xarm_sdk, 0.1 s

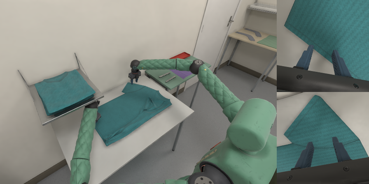R 1012 -157 83, 13 -1 -99, -7 -100 0, 44. L 899 349 46, 28 -2 -96, -91 -32 -26, 44. Base. Camera 127 569 990, 56 -49 -67, -66 -75 0
right.set_servo_cartesian([1012.0, -156.8, 83.5, 180.0, -7.3, -4.0])
right.set_gripper_position(343)
left.set_servo_cartesian([898.7, 349.0, 45.8, -165.0, -6.3, -72.1])
left.set_gripper_position(338)
base.move(0.0, 0.0, 0.0)

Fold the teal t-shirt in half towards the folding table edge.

right.set_servo_cartesian([1035.3, -157.0, 75.4, 179.9, -11.3, -3.9])
left.set_servo_cartesian([930.5, 349.2, 42.3, -167.3, -3.6, -78.8])
